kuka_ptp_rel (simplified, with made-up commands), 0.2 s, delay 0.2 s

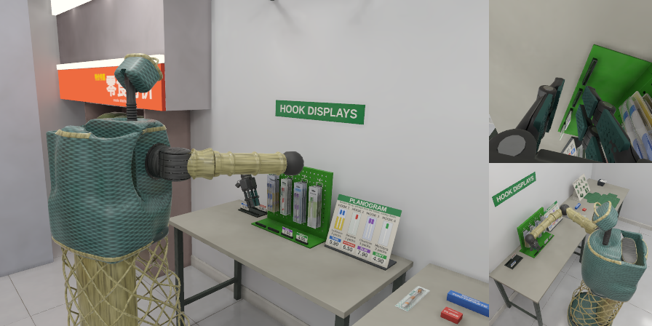R joints 87 44 79 106 80 101 -10, 693 -244 145, -11 -37 -92, 95 -30 1, 30. Torso joints 697. Base. Camera -1027 -1177 798, 85 49 -21, 50 -86 2

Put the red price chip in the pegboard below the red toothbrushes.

PTP_REL {A1 -0.62, A2 -5.19, A3 0.21, A4 -8.47, A5 -0.09, A6 -0.65, A7 -3.28}
SET_torso({t1 2.4})
